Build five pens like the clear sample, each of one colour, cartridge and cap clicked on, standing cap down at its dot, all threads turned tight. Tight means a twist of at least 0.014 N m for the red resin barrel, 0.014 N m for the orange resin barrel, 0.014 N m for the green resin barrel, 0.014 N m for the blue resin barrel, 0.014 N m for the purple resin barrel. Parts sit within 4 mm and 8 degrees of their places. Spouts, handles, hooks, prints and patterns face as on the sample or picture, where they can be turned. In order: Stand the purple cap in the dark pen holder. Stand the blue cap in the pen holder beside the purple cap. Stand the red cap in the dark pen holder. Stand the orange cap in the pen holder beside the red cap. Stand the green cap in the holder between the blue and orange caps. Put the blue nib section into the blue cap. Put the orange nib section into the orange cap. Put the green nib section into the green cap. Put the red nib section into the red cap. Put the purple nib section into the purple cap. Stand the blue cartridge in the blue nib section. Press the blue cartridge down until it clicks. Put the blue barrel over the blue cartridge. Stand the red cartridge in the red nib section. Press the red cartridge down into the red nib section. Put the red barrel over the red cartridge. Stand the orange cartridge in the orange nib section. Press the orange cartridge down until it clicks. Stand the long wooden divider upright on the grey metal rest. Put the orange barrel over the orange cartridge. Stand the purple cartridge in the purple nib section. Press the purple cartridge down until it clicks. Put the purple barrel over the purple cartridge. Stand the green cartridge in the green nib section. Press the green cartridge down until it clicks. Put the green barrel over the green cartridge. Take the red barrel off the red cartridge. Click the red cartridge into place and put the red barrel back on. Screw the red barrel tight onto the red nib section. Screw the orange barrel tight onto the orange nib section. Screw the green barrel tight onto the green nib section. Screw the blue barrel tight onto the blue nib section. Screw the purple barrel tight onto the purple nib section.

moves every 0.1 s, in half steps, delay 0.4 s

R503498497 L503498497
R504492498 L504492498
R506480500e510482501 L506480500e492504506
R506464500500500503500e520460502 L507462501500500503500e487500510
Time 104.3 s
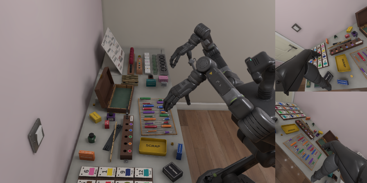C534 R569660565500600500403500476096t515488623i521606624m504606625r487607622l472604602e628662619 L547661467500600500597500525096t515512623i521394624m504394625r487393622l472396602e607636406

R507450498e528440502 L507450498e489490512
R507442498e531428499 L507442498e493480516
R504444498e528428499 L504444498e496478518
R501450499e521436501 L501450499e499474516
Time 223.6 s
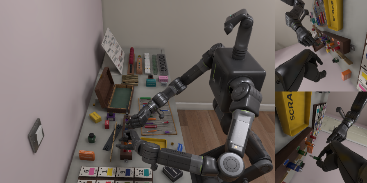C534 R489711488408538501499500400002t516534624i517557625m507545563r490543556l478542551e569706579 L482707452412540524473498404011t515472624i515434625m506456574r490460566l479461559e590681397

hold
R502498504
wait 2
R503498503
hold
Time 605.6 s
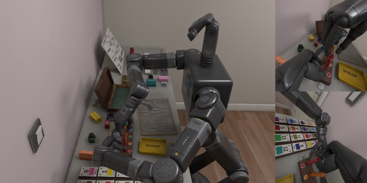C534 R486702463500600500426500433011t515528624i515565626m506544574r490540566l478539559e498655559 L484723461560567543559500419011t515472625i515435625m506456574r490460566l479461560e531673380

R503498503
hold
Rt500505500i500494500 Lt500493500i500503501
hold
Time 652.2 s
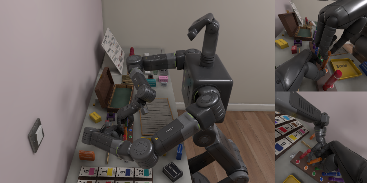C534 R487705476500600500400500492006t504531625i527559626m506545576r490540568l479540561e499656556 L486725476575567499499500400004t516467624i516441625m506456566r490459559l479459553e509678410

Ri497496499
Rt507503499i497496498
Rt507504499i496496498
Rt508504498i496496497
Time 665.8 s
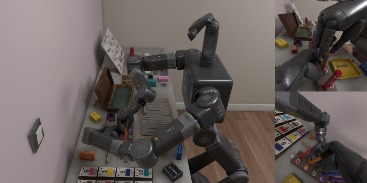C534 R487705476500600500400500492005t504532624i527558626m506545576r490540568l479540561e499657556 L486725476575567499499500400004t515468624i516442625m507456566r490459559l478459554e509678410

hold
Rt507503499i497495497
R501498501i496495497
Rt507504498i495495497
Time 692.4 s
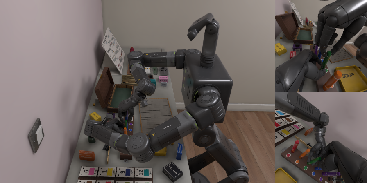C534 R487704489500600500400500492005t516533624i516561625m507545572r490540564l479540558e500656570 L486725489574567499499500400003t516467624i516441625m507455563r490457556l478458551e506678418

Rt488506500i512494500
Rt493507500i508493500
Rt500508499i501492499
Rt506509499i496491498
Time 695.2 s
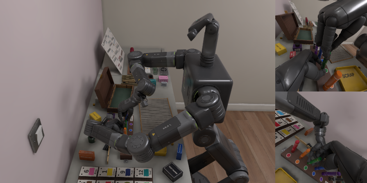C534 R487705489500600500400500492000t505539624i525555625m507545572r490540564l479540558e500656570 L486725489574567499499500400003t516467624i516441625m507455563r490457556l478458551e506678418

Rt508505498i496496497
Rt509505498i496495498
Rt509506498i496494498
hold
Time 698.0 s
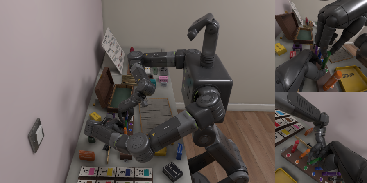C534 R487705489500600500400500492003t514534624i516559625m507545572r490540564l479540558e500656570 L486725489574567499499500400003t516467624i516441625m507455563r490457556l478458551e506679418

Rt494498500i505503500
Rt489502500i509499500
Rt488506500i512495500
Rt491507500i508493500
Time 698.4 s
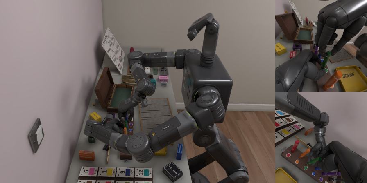C534 R487705489500600500400500492008t516531624i515563625m507545572r490540564l479540558e500656570 L486725489574567499499500400003t516467624i516441625m507455563r490457556l478458551e506679418

Rt498507499i502493499
Rt505508499i497491498
Rt508509499i495491498
Rt507505500i496494499
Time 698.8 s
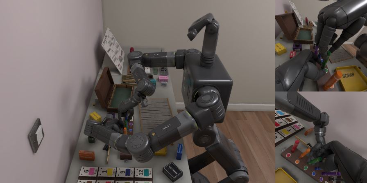C534 R487705489500600500400500492003t503534624i527560625m507545572r490540564l479540558e500656570 L486725489574567499499500400003t516467624i516441625m507455563r490457556l478458551e506679418

Rt507504500i497496499
Rt507504499i497496498
Rt508504498i497496497
Rt508505498i496495498
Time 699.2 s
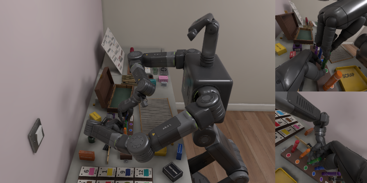C534 R487705489500600500400500492000t505539624i525555625m507545572r490540564l479540558e500656570 L486725489574567499499500400003t516467624i516441625m507455563r490457556l478458551e506679418

Rt508506498i495495498
Rt508507498
Rt507507497i497493497
Rt506508497
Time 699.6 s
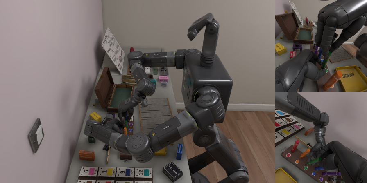C534 R487705489500600500400500492000t509536624i522557625m507545572r490540564l479540558e500656570 L486725489574567499499500400003t516467624i516441625m507455563r490457556l478458551e506679418

Rt502499499i499502500
Rt501496500i499505500
Rt499495500i499505500
Rt496497500i502503500
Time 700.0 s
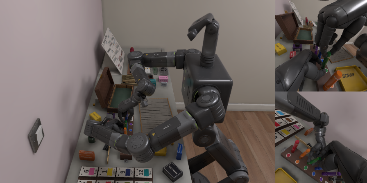C534 R487705489500600500400500492003t516534624i516559625m507545572r490540564l479540558e500656570 L486725489574567499499500400003t516467624i516441625m507455563r490457556l478458551e506679418

Rt491500500i508500500
Rt487504500i511496500
Rt489506500i511494500
Rt495507500i504493500
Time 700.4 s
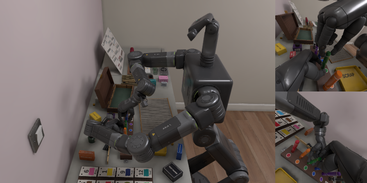C534 R487705489500600500400500492009t515530624i516563625m507545572r490540564l479540558e500656570 L486725489574567499499500400003t516467624i516441625m507455563r490457556l478458551e506679418

Rt503509499i499492499
Rt507510499i495491498
Rt508506499
Ri497496498
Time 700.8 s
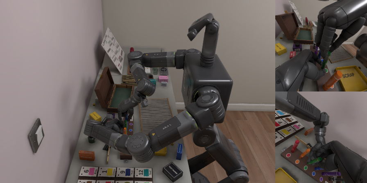C534 R487705489500600500400500492002t502535624i528558626m507545572r490540564l479540558e500656570 L486725489574567499499500400003t516467624i516441625m507455563r490457556l478458551e506679418

Rt507504499i497496498
Rt507504499i496496498
Rt508504498i496496498
Rt508505498i495495498
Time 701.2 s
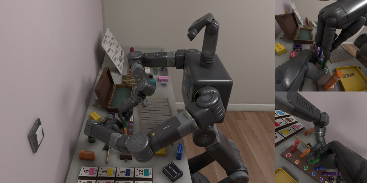C534 R487705489500600500400500492000t506539624i525555625m507545572r490540564l479540558e500656570 L486725489574567499499500400003t516467624i516441625m507455563r490457556l478458551e506679418

Rt509506498
Rt508507498i496494498
Rt507508497
Rt502500500i498501500
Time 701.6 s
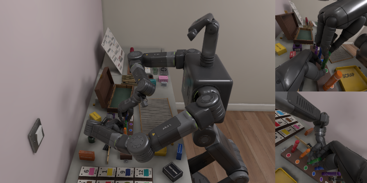C534 R487705489500600500400500492000t509536624i521557625m507545572r490540564l479540558e500656570 L486725489574567499499500400003t516467624i516441625m507455563r490457556l478458551e506679418

Rt501497500i499504500
Rt500495500i499506500
R503500500t498496499i501504499
Rt493499499i506502499
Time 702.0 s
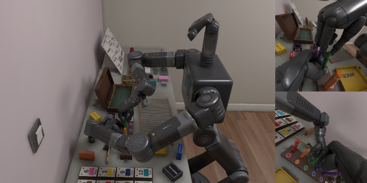C534 R487705489500600500400500492003t516534624i516559626m507545572r490540564l479540558e500656570 L486725489574567499499500400003t516467624i516441625m507455563r490457556l478458551e506679418

Rt488503500i510497500
Rt488506500i512495500
Rt493507500i507493500
Rt500508499i501493499
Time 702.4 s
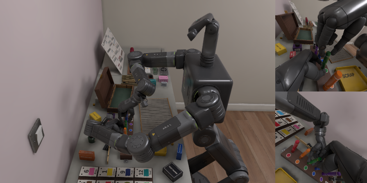C534 R487705489500600500400500492010t514530624i517564625m507545572r490540564l479540558e500656570 L486725489574567499499500400003t516467624i516441625m507455563r490457556l478458551e506679418

Rt506509499i496491498
Rt508509499i495491498
Rt507504500i496495499
hold
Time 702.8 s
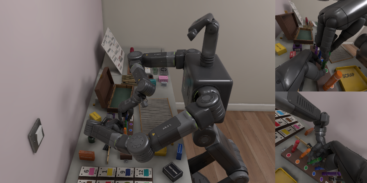C534 R487705489500600500400500492000t503537624i528557625m507545572r490540564l479540558e500656570 L486725489574567499499500400003t516467624i516441625m507455563r490457556l478458551e506679418

Rt507504499i497496498
Rt507504498i496496498 Lt502489497i501509497
Rt508505498
Rt508506498i495495498
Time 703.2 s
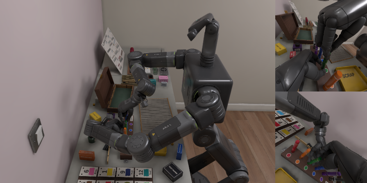C534 R487705489500600500400500492000t506538624i524555625m507545572r490540564l479540558e500656570 L486725489574567499499500400003t516467624i516441625m507455563r490457556l478458551e506679418

Rt508507497
Rt508508497i497494497
hold
Rt502499500i498502500
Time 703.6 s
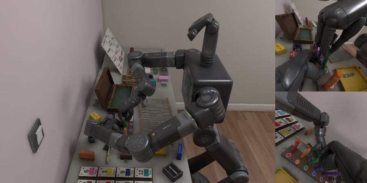C534 R487705489500600500400500492001t510535624i520558626m507545572r490540564l479540558e500656570 L486725489574567499499500400003t516466624i516441625m507455563r490457556l478458551e506679418

Rt500495500i499505500
hold
Rt495497500i504503500
Rt490501500i509500500
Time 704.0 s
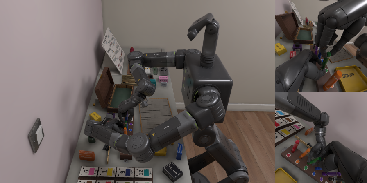C534 R487705489500600500400500492003t517534624i516559625m507545572r490540564l479540558e500656570 L486725489574567499499500400003t516467624i516441625m507455563r490457556l478458551e506679418

R501498501t487505500i512496500
Rt490507500i509494500
Rt497507499i503493499
Rt504508499i498492499
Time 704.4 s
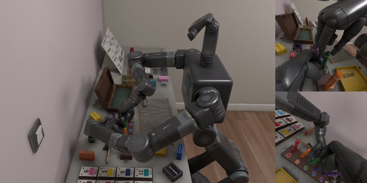C534 R487705489500600500400500492009t512530624i519564625m507545572r490540564l479540558e500656570 L486725489574567499499500400003t516466624i516441625m507455563r490457556l478458551e506679418

Rt507509499i495491498
Rt508505500i496494499
hold
Rt507504499i497496498
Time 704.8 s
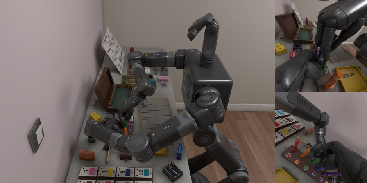C534 R487705489500600500400500492000t504538624i527556625m507545572r490540564l479540558e500656570 L486725489574567499499500400003t516466624i516441625m507455563r490457556l478458551e506679418

Rt507504498i496496498
Rt508505498i496496498
Rt508506498i496495498
Rt508507497i496494497
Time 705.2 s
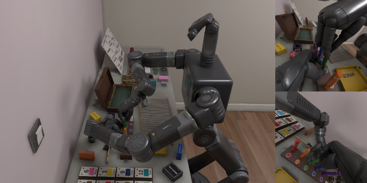C534 R487705489500600500400500492000t507538624i524555625m507545572r490540564l479540558e500656570 L486725489574567499499500400003t516466624i516441625m507455563r490457556l478458551e506679418

hold
Rt506508497
Rt502500500i498502500 Lt500489497
Rt502497500i499505500
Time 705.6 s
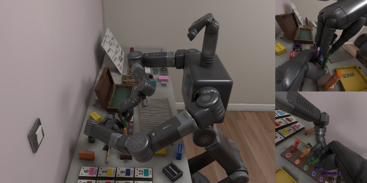C534 R487705489500600500400500492002t512535624i519558626m507545572r490540564l479540558e500656570 L486725489574567499499500400003t516466624i516441625m507455563r490457556l478458551e506679418

Rt501495500i499505500
Rt498496500i502503500
Rt492499500i506501500
Rt488504500i511497500
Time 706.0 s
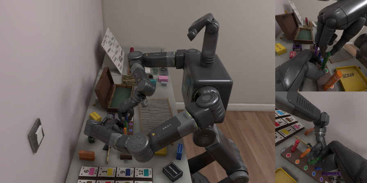C534 R487705489500600500400500492005t515533624i516561625m507545572r490540564l479540558e500656570 L486725489574567499499500400003t515466624i516441625m507455563r490457556l478458551e506679418

Rt488506500i511494500
Rt494507500i506493500
Rt501508499i500492499
Rt506509499i495491498
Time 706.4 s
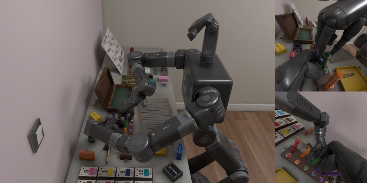C534 R487705489500600500400500492008t509531624i522563625m507545572r490540564l479540558e500656570 L486725489574567499499500400003t515466624i516441625m507455563r490457556l478458551e506679418

Rt507508499i495492498
Rt506504500i496496499
Rt507504499
Rt508504499i497496498
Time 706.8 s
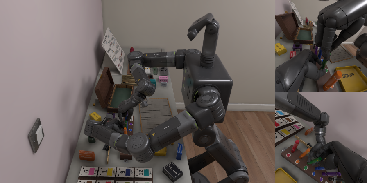C534 R487705489500600500400500492000t505539624i526554625m507545572r490540564l479540558e500656570 L486725489574567499499500400003t515466624i516441625m507455563r490457556l478458551e506679418

Rt508504498i496496498
Rt509505498
Ri496495497
Rt508507497i496494497
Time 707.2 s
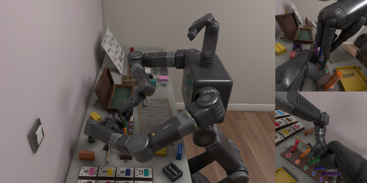C534 R487705489500600500400500492000t507538624i523556626m507545572r490540564l479540558e500656570 L486725489574567499499500400003t515466624i516441625m507455563r490457556l478458551e506679418

Rt507508497
Ri499493498
Rt501498500i499503501
Rt500495500i499506500
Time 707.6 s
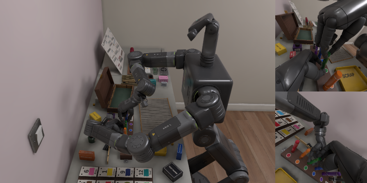C534 R487705489500600500400500492002t513535624i518558625m507545572r490540564l479540558e500656570 L486725489574567499499500400003t515466624i516441625m507455563r490457556l478458551e506679418

Rt498495500i500505500
R503500500t494497500i505503500
Rt489502500i510498500
Rt487505500i511495500
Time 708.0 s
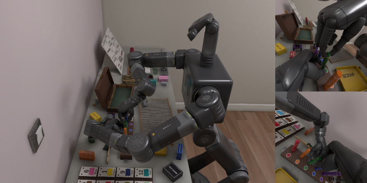C534 R487705489500600500400500492005t516533624i515561626m507545572r490540564l479540558e500656570 L486725489574567499499500400003t515466624i516441625m507455563r490457556l478458551e506679418

R501498501t491507500i508493500
Rt498508499i502493499
Rt505509499i497491498
Rt508509499i495491498
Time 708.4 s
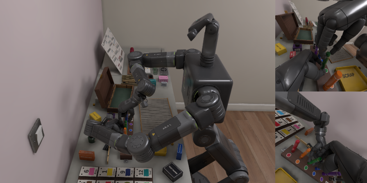C534 R487705489500600500400500492007t506532624i524562626m507545572r490540564l479540558e500656570 L486725489574567499499500400003t515466624i516441625m507455563r490457556l478458551e506679418

Rt507505500i496495499
Rt507504500
Rt507504499i497496498
Rt508504498i497496497
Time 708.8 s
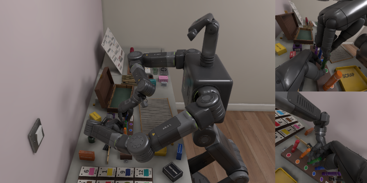C534 R487705489500600500400500492000t505539624i525554625m507545572r490540564l479540558e500656570 L486725489574567499499500400003t515466624i516441625m507455563r490457556l478458551e506679418

Rt508505498i496496498
Rt509505498i496495498
Ri495494498
Rt508507497
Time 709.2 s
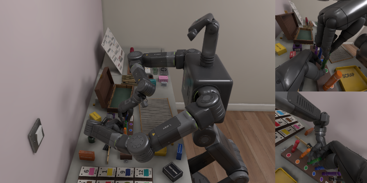C534 R487705489500600500400500492000t507537624i523556625m507545572r490540564l479540558e500656570 L486725489574567499499500400003t515466624i516441625m507455563r490457556l478458551e506679418

hold
Rt502499500i499502500
Rt500496500i499505500
Rt499495500i499505500
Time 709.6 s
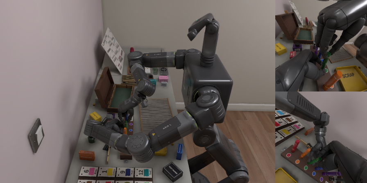C534 R487705489500600500400500492003t514534624i516559626m507545572r490540564l479540558e500656570 L486725489574567499499500400003t515466624i516441625m507455563r490457556l478458551e506679418

Rt496497500i503504500
Rt491500500i508500500
Rt488504500i512496500
Rt488506500i510494500
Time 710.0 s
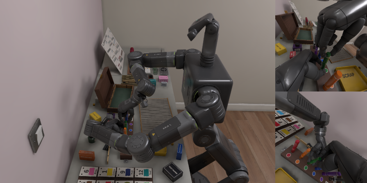C534 R487705489500600500400500492007t516531624i515562626m507545572r490540564l479540558e500656570 L486725489574567499499500400003t515466624i516441625m507455563r490457556l478458551e506679418

Rt495507499i504493499
Rt502509499i498492498
Rt507510499i495491498
Rt509506500
